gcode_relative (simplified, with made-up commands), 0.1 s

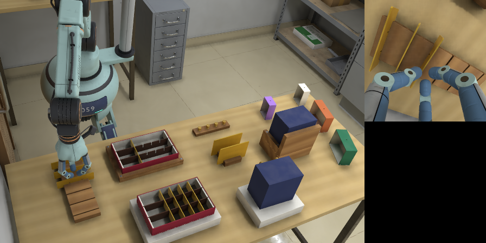R 486 -181 70, 1 -1 -100, 100 -3 1, 13, tips 0 -14 147, 12 8 146, -12 7 147. Camera 1320 -321 1067, -63 38 -68, 44 89 10

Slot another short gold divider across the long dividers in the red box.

G91 G1 X0.2 Y0.3 Z-4.2 A0.0 B0.0 C0.0 S20.9
